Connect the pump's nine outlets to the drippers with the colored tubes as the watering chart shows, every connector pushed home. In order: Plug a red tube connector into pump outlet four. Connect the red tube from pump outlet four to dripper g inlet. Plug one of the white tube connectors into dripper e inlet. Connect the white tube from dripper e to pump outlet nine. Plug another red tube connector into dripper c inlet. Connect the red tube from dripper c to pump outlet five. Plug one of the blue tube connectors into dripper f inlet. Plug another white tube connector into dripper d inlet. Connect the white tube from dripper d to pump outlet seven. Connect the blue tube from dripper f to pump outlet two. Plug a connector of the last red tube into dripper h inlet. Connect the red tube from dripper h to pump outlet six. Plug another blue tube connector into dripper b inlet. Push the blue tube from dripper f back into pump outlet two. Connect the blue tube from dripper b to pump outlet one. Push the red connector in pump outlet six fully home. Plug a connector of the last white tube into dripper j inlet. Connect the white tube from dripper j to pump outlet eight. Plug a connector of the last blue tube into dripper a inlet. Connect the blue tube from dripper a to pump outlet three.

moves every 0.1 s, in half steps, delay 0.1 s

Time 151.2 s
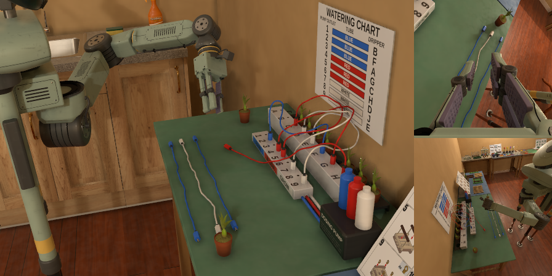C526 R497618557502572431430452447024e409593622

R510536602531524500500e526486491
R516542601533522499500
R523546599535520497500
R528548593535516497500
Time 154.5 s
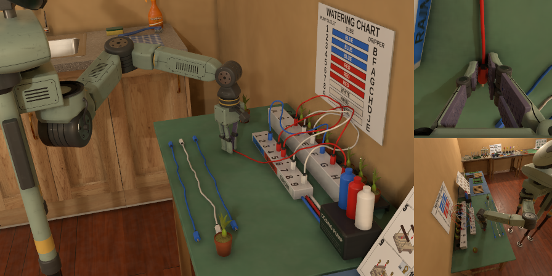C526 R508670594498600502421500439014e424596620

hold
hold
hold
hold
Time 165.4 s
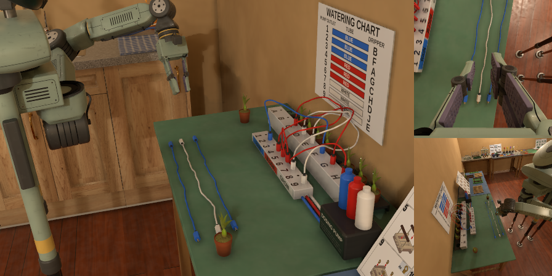C526 R472615589516588455406499465024e375587618

R496560571532518513500
R505568566534518511500
R514576564537516508500e526496503
R521580559536514505500e526496503
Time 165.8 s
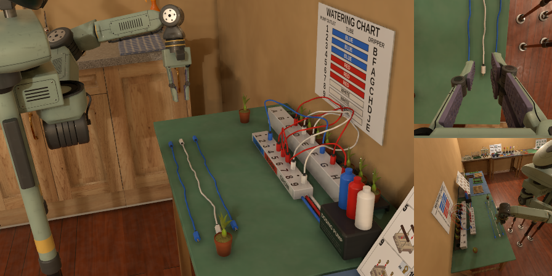C526 R471629604503597476403497477024e379586619

R528584555536514503500e531504506
R533584548535512501500e535532517
R532576535531510500500e533536517
R525564526527506499500e529522510
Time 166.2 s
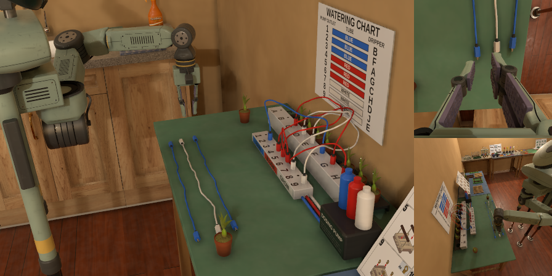C526 R475644615499600498401499485024e386588621

R516536511516502499500
R508512502
hold
hold
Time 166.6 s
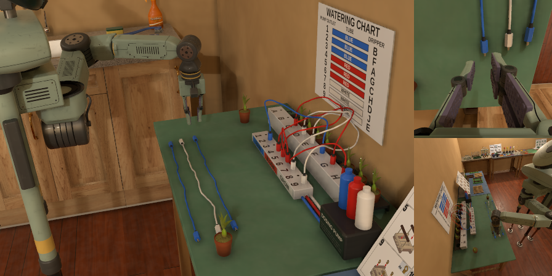C526 R479653618499599510401500487024e390591622

R502524490496498499497
R502546480492492498500
R501554476490490498500
R500550478490492498500
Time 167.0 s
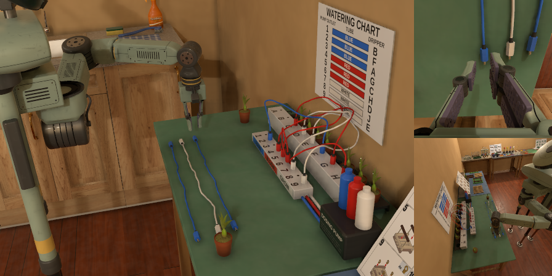C526 R479659615499600507401500484021e390594623

R500542488
R501536496
R500528500
R500524500
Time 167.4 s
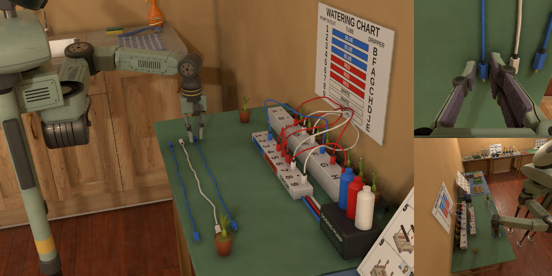C526 R479668613499600503402500481021e390599624

R500514500
hold
R500506500500500500479
hold
hold
